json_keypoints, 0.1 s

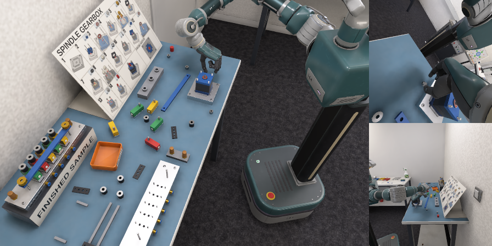R 438 -222 53, 3 18 -98, -98 22 1, 15, tips 15 26 124, 15 68 125, 7 45 73, -10 40 66, -21 40 59. Base. Camera 713 699 915, -11 -60 -79, -99 17 0
{"arm": {"points": [434.6, -244.1, 170.7, 455.1, -226.1, 52.5, 420.6, -218.5, 52.9], "thumb": [14.6, 25.8, 124.4], "index": [15.1, 67.9, 125.3], "middle": [6.6, 44.5, 73.4], "ring": [-9.5, 40.1, 66.0], "little": [-21.4, 39.8, 59.1]}, "base": [0.0, 0.0, 0.000]}

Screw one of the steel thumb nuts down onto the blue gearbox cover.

{"arm": {"points": [435.9, -242.3, 171.5, 456.6, -223.9, 53.4, 422.2, -216.3, 53.8], "thumb": [14.6, 25.9, 124.6], "index": [14.7, 67.8, 125.3], "middle": [6.6, 44.6, 73.7], "ring": [-9.6, 40.7, 65.8], "little": [-20.7, 39.2, 60.1]}, "base": [-0.1, 0.0, 0.000]}
